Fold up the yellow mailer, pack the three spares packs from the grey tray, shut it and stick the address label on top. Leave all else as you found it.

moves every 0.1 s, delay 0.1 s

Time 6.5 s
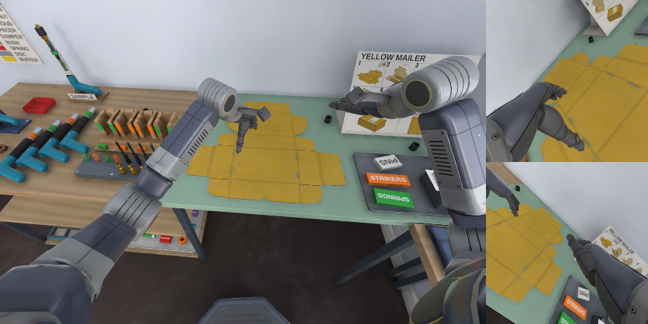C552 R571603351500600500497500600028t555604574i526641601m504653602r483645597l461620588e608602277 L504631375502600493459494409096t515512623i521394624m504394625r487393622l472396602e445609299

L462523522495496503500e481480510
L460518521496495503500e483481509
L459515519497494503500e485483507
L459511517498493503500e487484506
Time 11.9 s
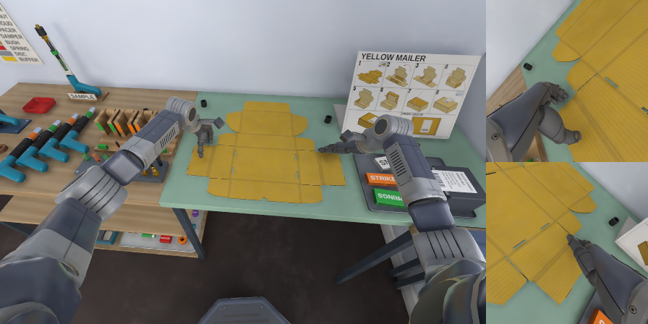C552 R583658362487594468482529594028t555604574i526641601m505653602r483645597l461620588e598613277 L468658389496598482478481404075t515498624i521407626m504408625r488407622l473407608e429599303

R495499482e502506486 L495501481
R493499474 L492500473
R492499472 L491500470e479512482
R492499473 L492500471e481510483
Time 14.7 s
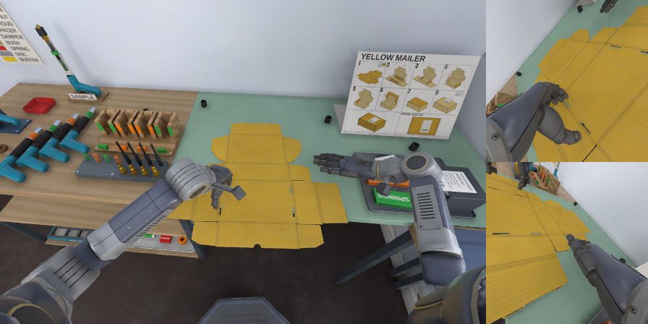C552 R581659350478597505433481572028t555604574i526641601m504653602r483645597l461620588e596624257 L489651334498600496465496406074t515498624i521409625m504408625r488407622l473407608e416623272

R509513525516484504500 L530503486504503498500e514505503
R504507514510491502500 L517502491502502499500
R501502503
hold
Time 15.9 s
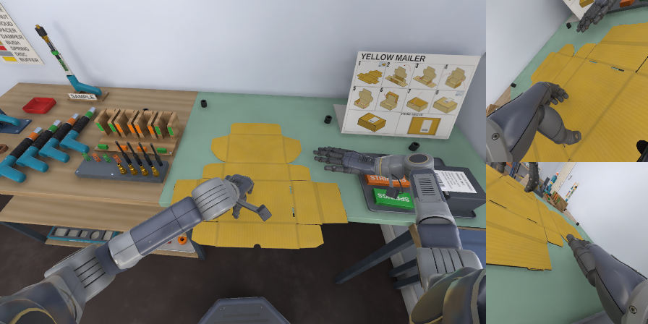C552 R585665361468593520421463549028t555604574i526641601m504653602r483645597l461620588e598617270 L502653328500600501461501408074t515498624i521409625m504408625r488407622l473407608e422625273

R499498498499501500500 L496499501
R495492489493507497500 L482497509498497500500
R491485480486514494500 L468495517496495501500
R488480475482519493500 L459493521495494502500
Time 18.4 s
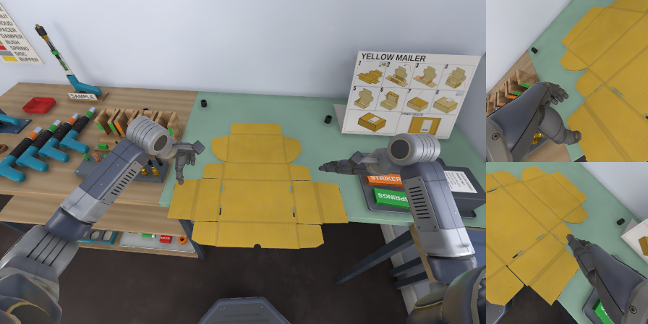C552 R574645333489594468477529593028t555604574i526641601m504653602r483645597l461620588e600621256 L458646353496598481483481403074t515498624i521409625m504408625r488407622l473407608e407612279

R500526496 L499524496
R500524496 L500523496
R500517497 L500517496
R500511497e498501495 L500511497
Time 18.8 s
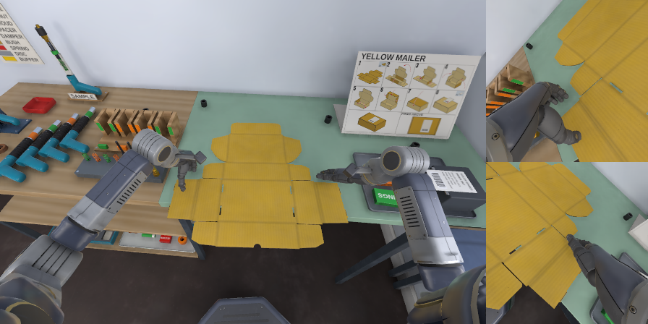C552 R574656332488594467477529593028t555604574i526641601m504653602r483645597l461620588e596625252 L458656352496598481483481403074t515498624i521409625m504408625r488407622l473407608e409617274

R499505496 L499505496
R499501495 L499503494
R499501494 L499503493
R500500492 L500503491
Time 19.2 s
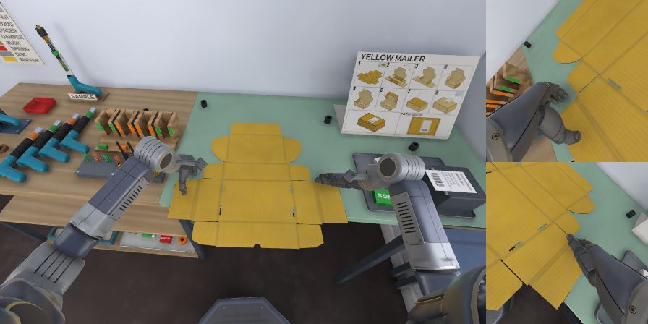C552 R574659331488594468477529593029t555604574i526641601m504655601r483645597l461620588e595626250 L458659351497598482483482403075t515498624i521408625m504408625r488407622l473407608e409618272

R499500491 L500503490
R499500491m500497503 L499503489e497501496
R499500489499501500500 L499502491498501500500
R497500487499502500500m499497504 L498502494498502500500i500501501
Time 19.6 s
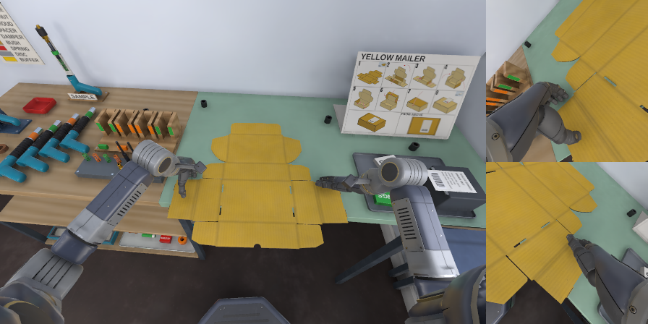C552 R574659328489594468477528593029t555604574i526641601m505655600r483645597l461620588e593627247 L457658348497598483483483403075t515498624i521408625m504407625r488407622l473407608e409619270

R496500487499502500500m499497504 L498502496498502500500m500502501
R496500488499502500500 L498502497498503500500
R497500490499502500500m500497503 Li500503500
R497499493m500497503 L498502498
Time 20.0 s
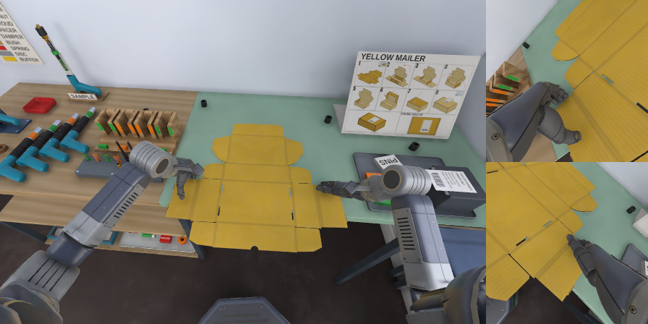C552 R573658323487594469480528594028t555604574i526641601m504655601r483645597l461620588e588630242 L457658347496598483479482404075t515498624i521406626m504408625r488407622l473407608e408619269

R499494499m500496504 L499497500
R500488504 L500490502
R501478509501499500500m500499501 L504479501500501500500i500499500
R503474513503496501500m500502498 L511474496501502500500m500499500
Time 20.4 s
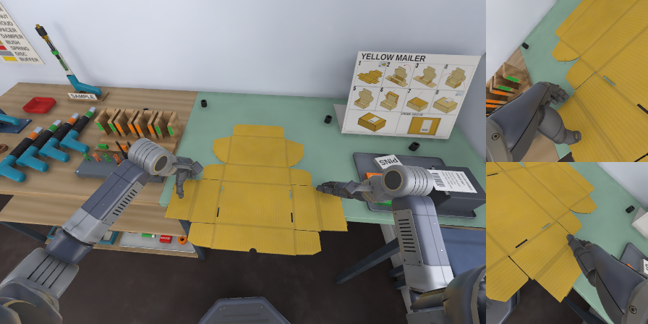C552 R572656322487594468481529594027t555604574i526641601m504651604r483645597l461621588e589629243 L457656348496598482479481404073t515498624i521409626m504409626r488407622l473407608e408618270

R507487521510489504500 L526482488503503499500
R511505530517482506500 L541496481505505498500e510507500
R514516536521477507500 L549503477506505498500e513510498
R515520539522475508500 L551504477506505498500
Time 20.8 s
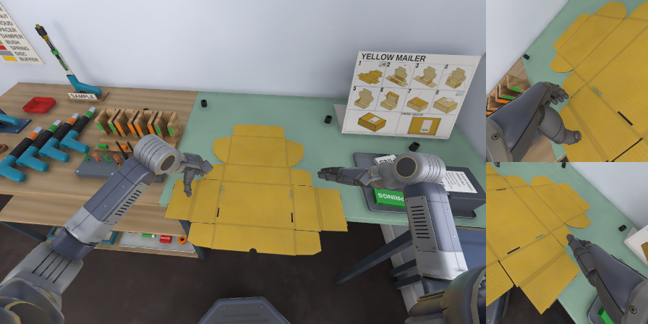C552 R575651332487597480465514592028t555604574i526641601m504653602r483645597l461621588e595626248 L468650343497599486474486405074t515498624i521408626m504408626r488407622l473407608e409618272

R516521539523475508500 L550504477506506498500
R516521538523476508500 L548504478506506498500
R514518534520479507500 L542504480506505498500e517507503
R512515529518482505500 L536503483505504498500e514505504
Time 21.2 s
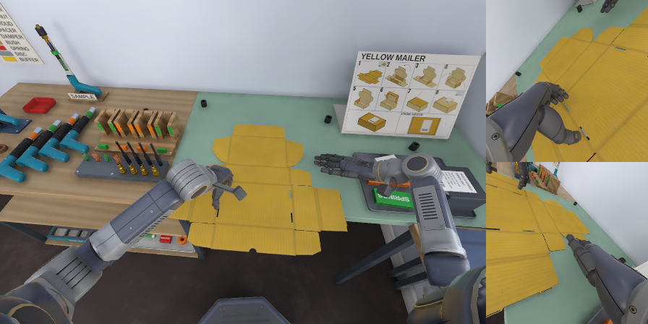C552 R581660350477597505433481572028t555604574i526641601m504653602r483645597l461621588e598622256 L490652334499600496466495406074t515498624i521408626m504408626r488407622l473407608e417623272

R510513524516484504500 L531502485504503498500e514504504
R505508514510491502500 L518501490502502499500
R501502504 L505501496
R499500499500500500500
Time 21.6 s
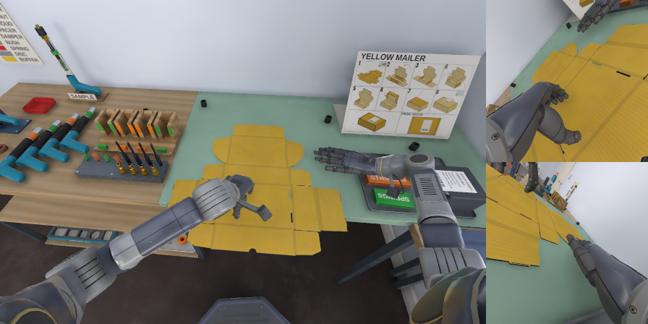C552 R585665361468593520421462549028t555604574i526641601m504653602r483645597l461621588e599616270 L503653328500600502461502408074t515498624i521408626m504408626r488407622l473407608e422625273

hold
hold
hold
hold
hold
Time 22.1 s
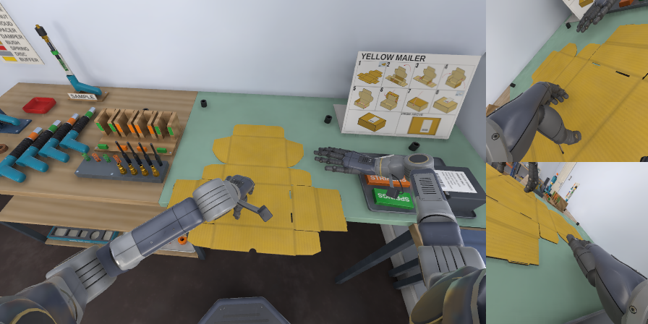C552 R585666361468593520421462549028t555604574i526641601m504653602r483645597l461621588e599616271 L503653328501600501461501408074t515498624i521408626m504408626r488407622l473407608e422625273

L498499500
hold
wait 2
R499500499 L500506499
R498502500 L500513499
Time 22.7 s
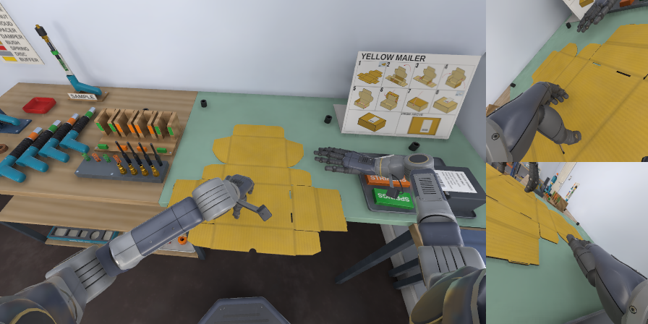C552 R585666361468593520421462549028t555604574i526641601m504653602r483645597l461621588e599616271 L503653328501600501461501408074t515498624i521408626m504408626r488407622l473407608e422625273

R497503500 L499516499
R497503500 L498516499
R497503500 L499511499
R497503500 L499505499502500500500
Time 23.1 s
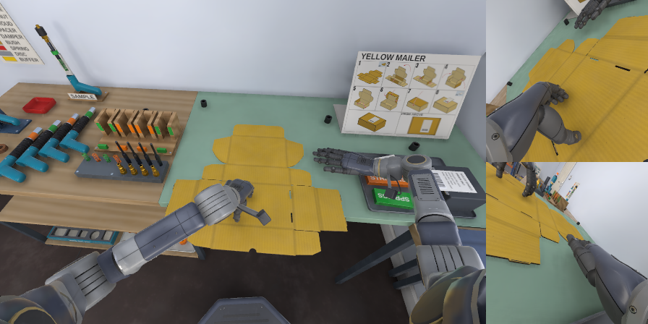C552 R585667362468593520421462549028t555604574i526641601m504653602r483645597l461621588e598616271 L503659328501600501461501408074t515498624i521408626m504408626r488407622l473407608e423627269

R498503501 L499505497507500500500
R498503501 L498505496512500499500m500499500e496507477
R497503501 L498505495516500499500e494507473
R494503502 L498505495518499499500e492505474
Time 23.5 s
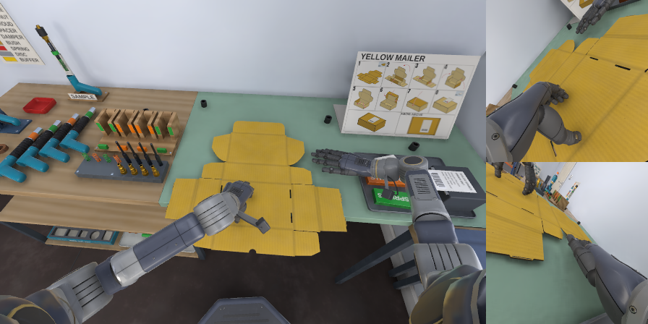C552 R584669363468593520421462549028t555604574i526641601m504653602r483645597l461621588e598616273 L503660328502599512461512409075t515498624i521408626m504409625r488407622l473407608e422629264

R480505511 L499505495517499499500t499499501e491502479
R464507522 L499505496515500499500e490499486
R454505528 L499504498510501499500e493498493
R452500528 L499504499m500499501
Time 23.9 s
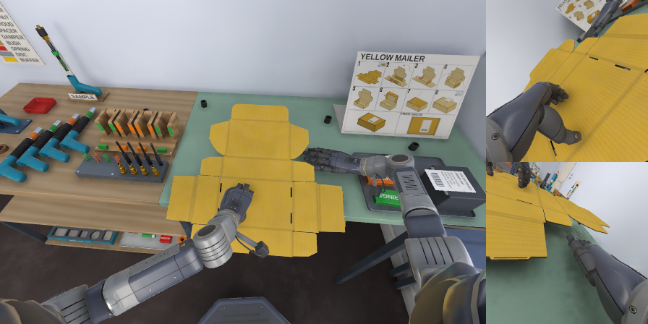C552 R575672368468593520421462549028t555604574i526641601m504653602r483645597l461621588e594617277 L503660327504593537462535414075t515498625i521408626m504409625r488407622l473407608e418630256

R455499526 L499504500501500500500m500498501
R462498523
R476493514 L499504502496500501500t500501500m500499500
R489489506 L499504504490500501500t500496500i500502500m500501500
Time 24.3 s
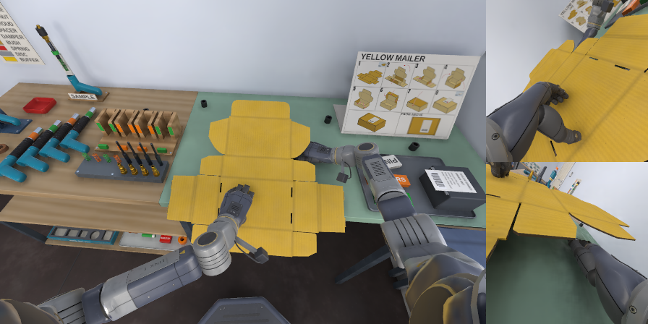C552 R556672380468593519421463549028t555604574i526641601m504653602r483645597l461621588e587615287 L503660327504591540462539416074t515498625i521408626m504409625r488407622l473407608e417630255

R496493501501499500500 L499505505485499501500t500491500i500505500m500502500
R498498499501498500500 L499507506481499502500
R497495495500497500500e506498498 L498509505479500502500t501492500i500503500e513499524
R497488491500497500500e510501492 L498511504479500502500t501495500i500502500m500500501
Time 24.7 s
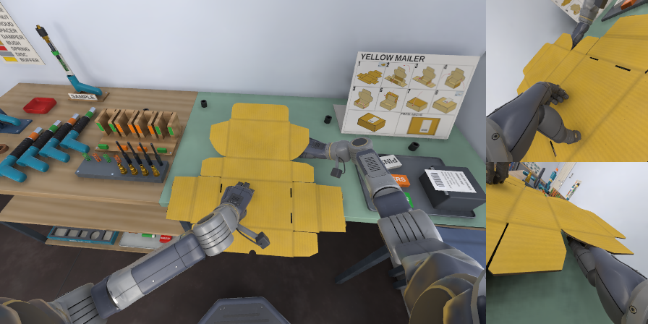C552 R553669381468593520421462548028t555604574i526641601m504653602r483645597l461621588e586615288 L503660328503598521462521410072t514496625i521410625m504410624r488407622l473407608e423631258

R497483488500496500500 L499512503481500502500t501498500i500501500
R496481486500494499500 L499514501484500502500t500499500
R494481485499492499500 L498514499490500502500t500499500i500499500
R494482483499490499500 L498514497t500501500
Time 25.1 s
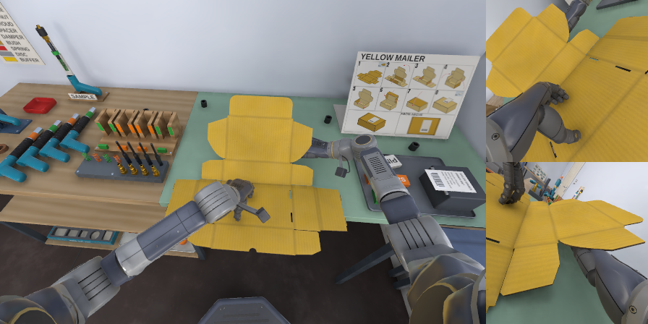C552 R552663376467593518417463542028t555604575i526641600m504653602r483645597l461621588e590615284 L503660330502600498461499408069t515495624i521411625m503411624r488407622l473407608e425628270

R494482481499489498500t501500499 Lt500503500i500496501m501497502
R494483478499489498500t502500499 Lm501496502
R493486476499488499500 Lt500502500i500495500m501495502
R493491474499489499500t503499499 Li500495500m501495502
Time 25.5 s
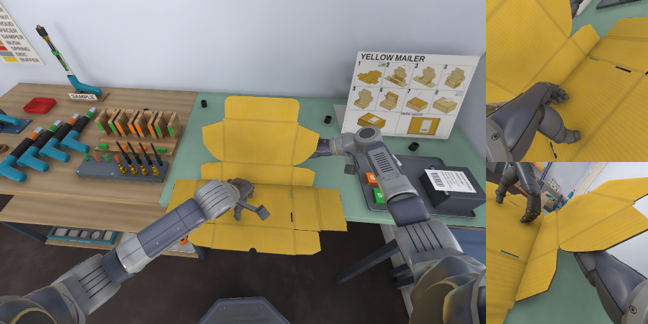C552 R550656368467594511411465529027t554605575i526641601m504653602r483645597l461621588e593615282 L503660330503600498461499408071t515497624i521411626m504411624r488407622l473407608e425628270

R494495474500492498500e506504487 Li500494500m501495502
R496498474500495498500t505498499e506506483
R497501476499496498500t504499500 Li500493500m501494503
R498503482499497498500t505499500 Li500493499
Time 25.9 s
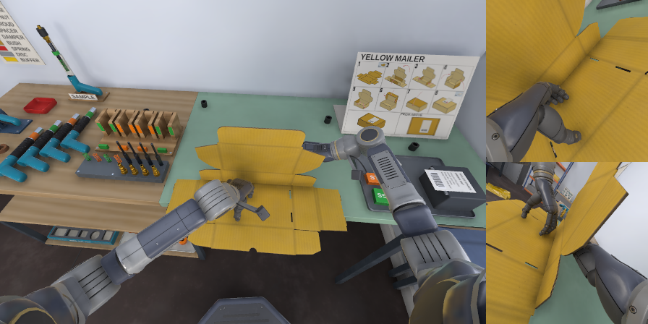C552 R547653357468595507407467518027t552605574i526641600m504653602r483645597l461621588e595617277 L503660330503600498461499408072t515498624i521411626m504410624r488407622l473407608e425628270

R500501497500499499500t505499500 Li500493499m501493502
R501499512500501501500t505498499
R504499526501504503500t506498500 Li500502500m501492503
R505502534501507503500t501500500 Li500504500m501491504
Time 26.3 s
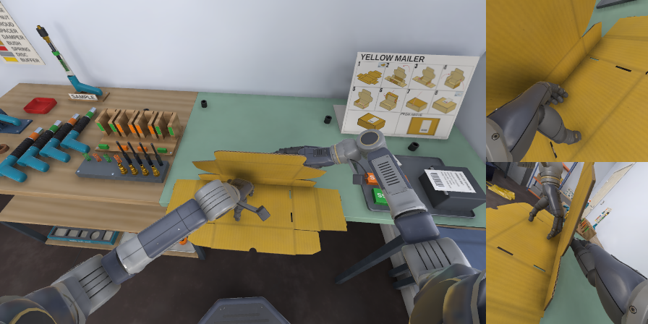C552 R547653355469595506407468517028t556604574i526641600m504653602r483645597l460621588e595617276 L503660330502600498461499408075t515498624i521404625m504411624r488407622l473407608e425628270

R507509536501511503500t498501500 Li500505500
R508516535501515502500t500499500 Lm500490504
R508520530501515501500t504498500 Li500503501m500489504
R507520524502514501500t504498500e494502505 L499513496i500501501m500488504
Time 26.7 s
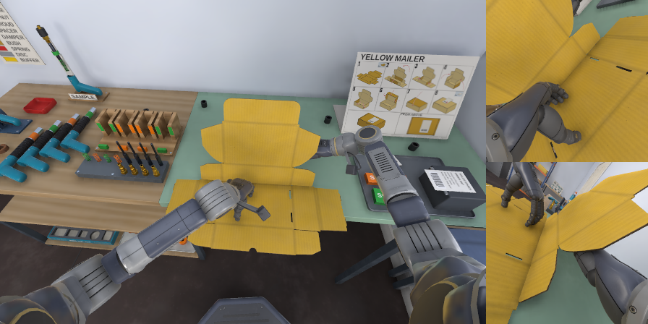C552 R550657370466593511412464531027t555604574i526641600m504653602r483645597l460621588e592615283 L503660330502600498461499408073t515498624i521408625m504411624r488407622l473407608e425628270

R505516516502510501500t504498500e497502501 L498507496497500502500
R503511509501506500500t500500501 L498499497499500501500i500499500m500487503
R501505504t497501501 L493489498500500500500
L489481499502500500500m500492500
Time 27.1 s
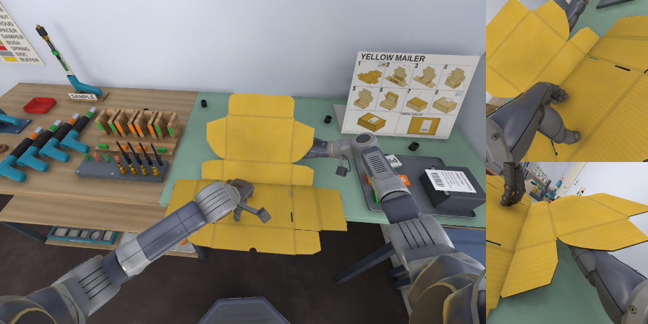C552 R552664377467593517418463543030t560602574i526641600m504653602r483645597l460621588e590615285 L503659329501600500461500408076t515498624i521409626m504404628r488407622l473407608e425628269

Rt497501500 L492484498m500506498
Rt498501500l500502497 L497493497m500510498
hold
Lm500504499
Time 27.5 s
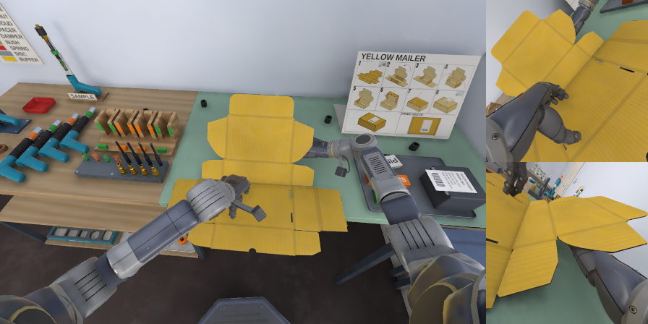C552 R552664377467593518418463544028t556604575i526641600m504653602r483645597l460621588e590615284 L500653328501600502461502408076t515498624i521408626m504404626r488407622l473407608e423628268

L499500500
Rt501500500
R499500499 L495500500t500505500i500495500m500495500r500496500l500496498
R500504502500501500500t499500500 L473499505500499499500t500513499i500488499m500487500r500488500l500492496e486500486
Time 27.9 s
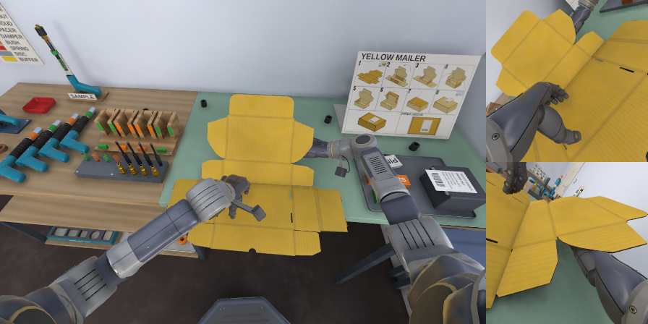C552 R552664377467593518418463544028t556604575i526641600m504653602r483645597l461621588e589615284 L500653328501600501461502408074t515498624i521408626m504408625r488407622l473407608e423628268

R501508506t497501500 L450499509500498498500t500513499m500487500r500490500l500490495e475499472
R501510508500501500500 L438499511500498497500i500493499r500493500l499493496e472496468
R500510507t499501500 L437498512500498497500i500497499r500496500e473493471
R500506504t501500500 L438499512499497497500m500499500e475490476
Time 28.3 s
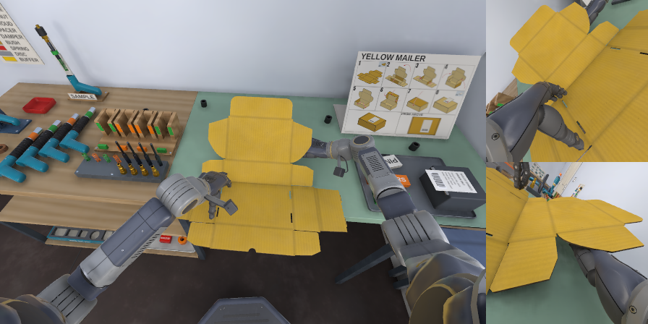C552 R553667379467593518419463545028t554604575i526641600m504653602r483645597l461621588e588614287 L482653332503600502463503407096t515511623i521396625m504395626r487396622l472396603e414627257

L441501511499497497500
Rt501500500 L456506508
Rt502499500 L473511505
Rt499500500 L486516502500500500500
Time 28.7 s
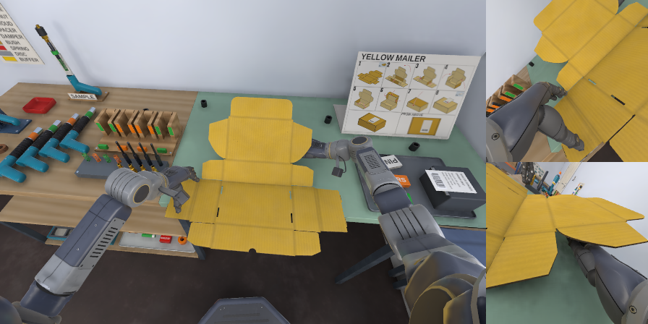C552 R553669381467593518419463545028t556604575i526641600m504653602r483645597l461621588e587613289 L458654337508600501466504406096t515512623i521398625m504394626r487393622l472399604e406624248

R501499499 L493518501
R500494497500499500500t499500500 L496519501
R497486493500496499500 L496518500
R493477486500492499500t501500500 L496518499m499498500
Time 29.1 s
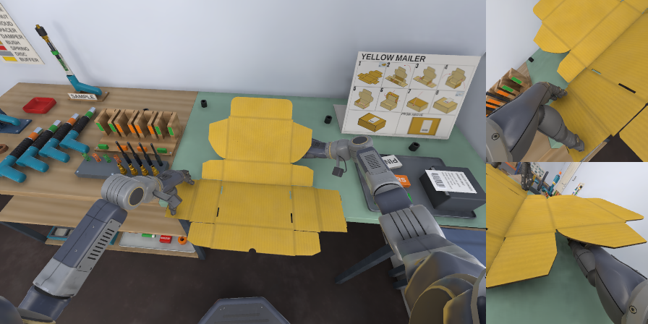C552 R553668381467593518419463545028t555604574i526641600m504653602r483645597l461621588e587613289 L454660339508600502466505406096t515513623i521398625m505395625r487393622l472399604e406625245

R489470480499489499500
R483469475499487498500 L496518498499499500500
R479472471499487498500 Lt499497501m498497501
R478479466499488498500t501500500e509506485 L496517498499499500500m498496501
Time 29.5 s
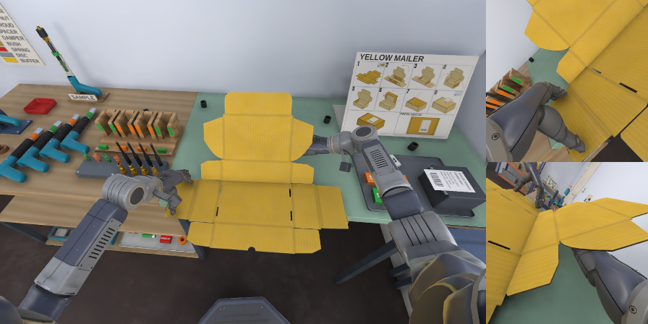C552 R548657373467593513412464532028t555604575i526641600m504653602r483645597l461621588e590614286 L453661340508600502467505406096t515514622i521398625m506396624r487393622l472399604e405625246

R480487463499490498500e508508482 L496517498499498500500t500496501m497496501
R484496462499492498500e505512478
R487503463499495497500t503499499e502514475 L497517498499498500500m496496502
R490510465499497497500t503499499 L497517498t500495502
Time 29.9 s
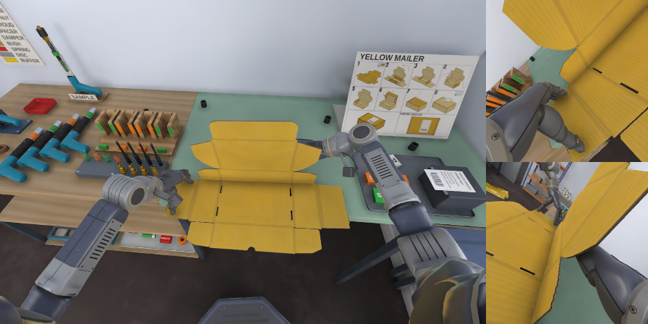C552 R540651357468595507407468519028t554604575i526641600m504653602r483645597l461621587e593617278 L453660340507600502468504405096t515514622i521398625m506393624r487393622l472399604e406625246

R492515468499499497500 L497517498499498499500t501494502m496498502
R495520471499501497500l499502497 Lm496499501
R496523474499502497500t500499500 Lt502494502
R497522481500502497500t503499500 Lt503494502m495500501
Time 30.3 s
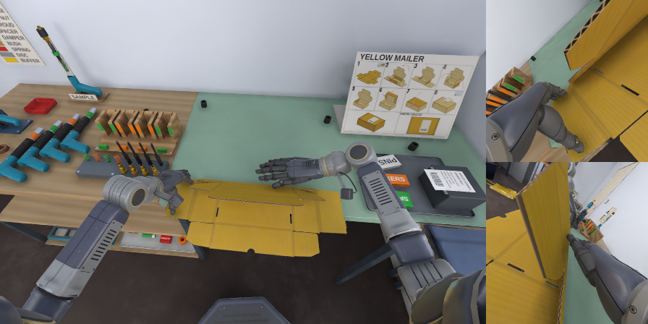C551 R538657342472596505406472518028t555604574i526641600m504653602r483645597l461621587e591625265 L453660340508600503469505405096t513514622i521398625m505392626r487393622l472399604e407625246

R497518487t504498501 Lt504493502
R497513493500500498500t505497502
R498508498t507496503i502501498 Lm496502501
R498498506500498497500i504500499 Lt505492503
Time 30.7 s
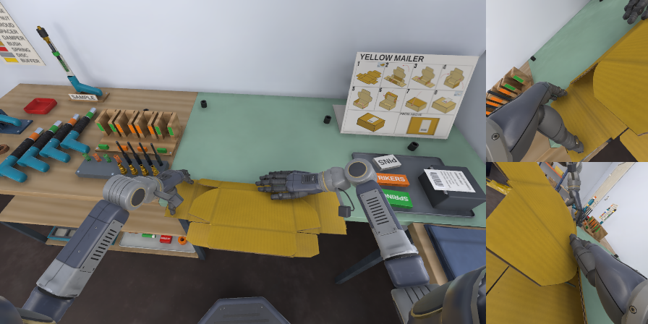C551 R537663336472596506406472521026t551607571i524644597m504653602r483645597l460621588e587629257 L453660340507600503469505405096t513514622i521398625m503391625r487393622l472399604e406625246

R499488515501496498500i504500499e514488520 Lt505491503m498504501
R500480525502496499500t506496504i503501497 Lt505491502
R502475533502497501500t504496504i500500499 Lt505492502m499505501
R504477538501499503500t503497503 L498517498499500499500t504492502m499506501
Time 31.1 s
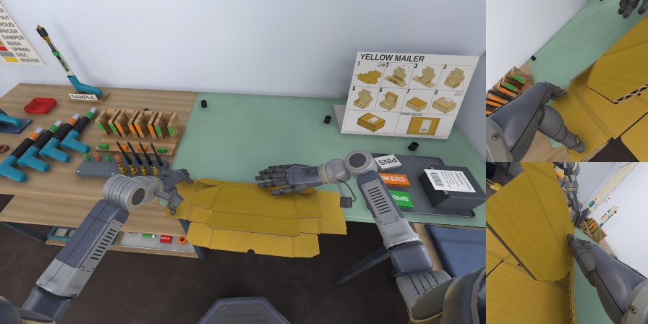C552 R538658342472596505406472518028t556604574i528641600m504653602r483645597l460621588e591625264 L453660340507600502469505405096t515514622i521398625m503390625r487393622l472399604e407625246

R507484541501502503500 Lt504493502
R511493544501505503500i499501499 L498517498499501499500t503494501m499508502
R514501544502507503500t500500499i500504495
R517511541502510502500t498502499e496488521 Lm500509502
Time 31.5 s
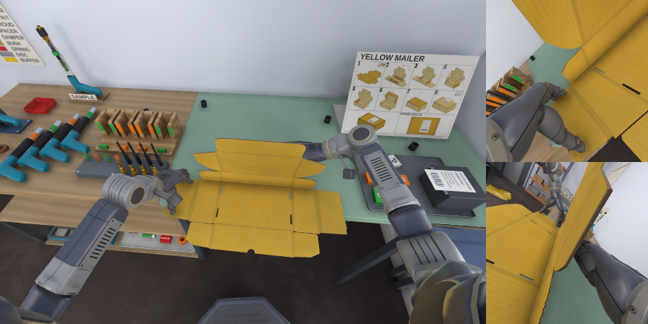C552 R541651359468594506408467520030t559601577i527639602m504653602r483645597l460621588e593617279 L453660340507600502468504405096t516514622i521397625m502390624r487393622l472398604e406625247

R522519535501512501500t497502498e497491515 L499517498500500499500m500510502
R532517523501511501500t497502499e501494506 L499517498500501499500m500511503
R543509510501509501500 L499515497t500493502m501511503
R554492493 L499504497m501511503
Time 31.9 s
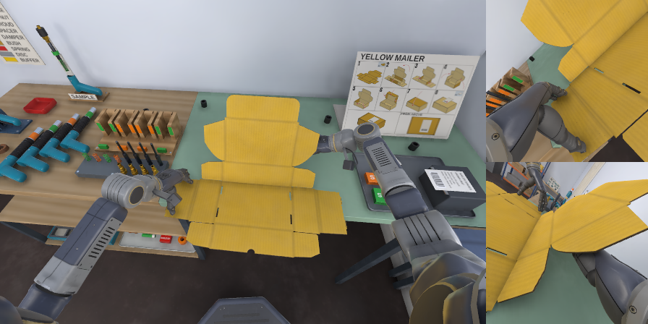C552 R552657373466593512413464533028t556603575i526640601m504653602r483645597l460621587e592612286 L453660340507600502467504406096t518515622i521397625m503391624r487393622l472398604e405624247

R561478478 L500490497t498492502m501512503e495496502
R564470470 L500473497m501513502
R560471470 L500463498t498501500m501501500
R537482480e516489491 L501475498t499504500m500493499
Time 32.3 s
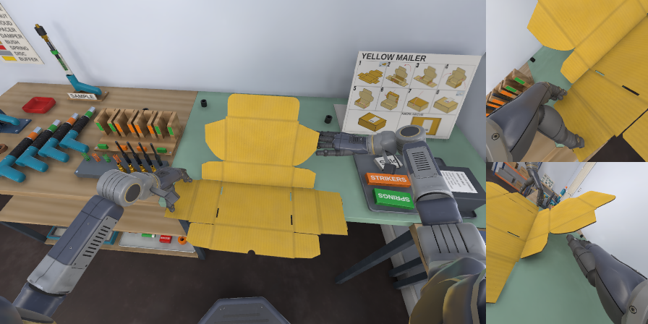C552 R578649366466593515415463537028t555604575i526640601m504653602r483645597l460621587e601610278 L453655339508600501467503406093t516508624i521397625m504402627r487393622l472398604e404622247

R512494492 L501492499m500492499
Lm500495499
Lt500501500m500498499
hold
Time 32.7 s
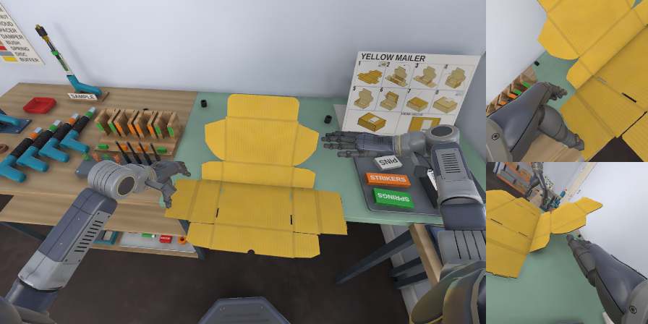C552 R588645361466593515414463537028t555604575i526640601m504653602r483645597l460621587e605607275 L453649339508600501467504406096t515512623i521397625m504395626r487393622l472398604e402621249

hold
hold
L500500498
R500500499
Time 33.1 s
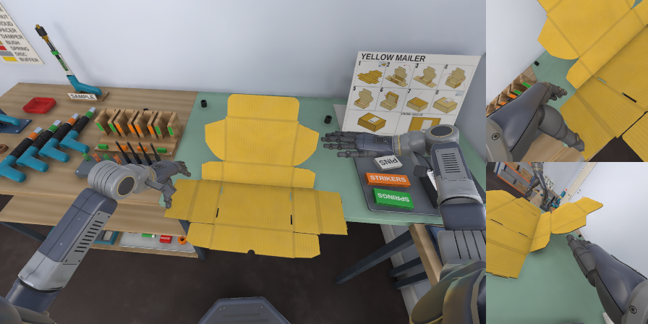C552 R588645361467593514414464537028t555604575i526640601m504653602r483645597l460621587e605607275 L453649339508600501467504406096t515513623i521397625m504394625r487393622l472398603e402621249

hold
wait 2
B496501497
R499500499 B485504487
B470509473
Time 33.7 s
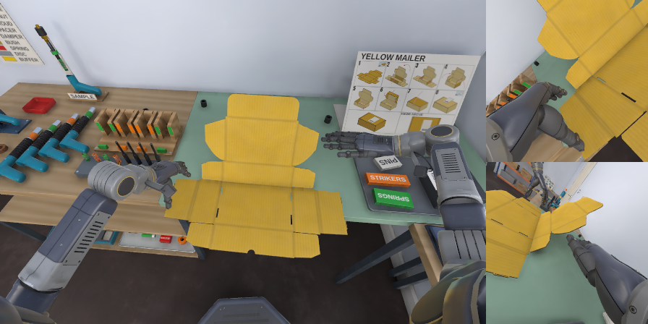C552 R588645361467593514414464537028t555604575i526640601m504653602r483645597l460621587e605607275 L453649338508600501467504406096t515513623i521397625m504394625r487393622l472398603e402621248

B457513462
B450515457
B450515457
B458513462
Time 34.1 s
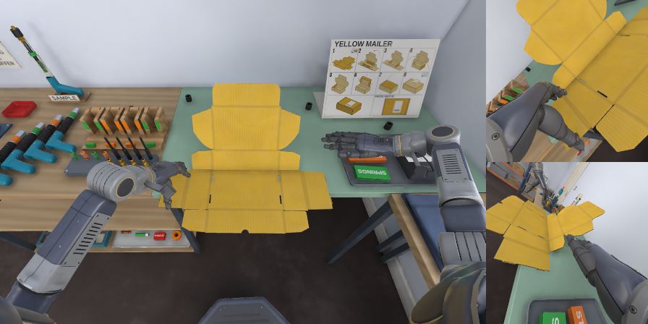C552 R588645360467593515414464536028t555604575i526640601m504653602r483645597l460621587e605608274 L453648338508600501467504406096t515512623i521397625m504394625r487393622l472398603e402621248

B470509472
B486504486
hold
hold
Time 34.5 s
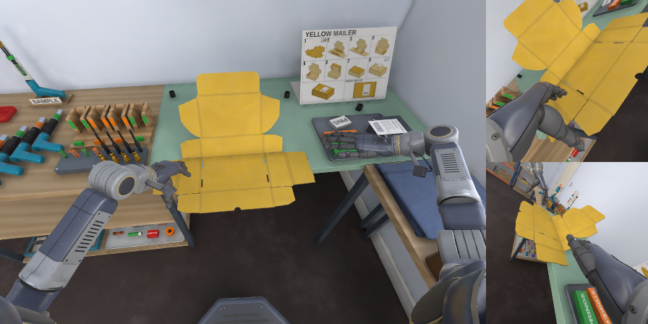C551 R588645362467593515414463536028t555604575i526640601m504653602r483645597l460621587e606607277 L453648340508600502467504406096t515513623i521397625m504394625r487393622l472398603e402621251

hold
hold
hold
hold
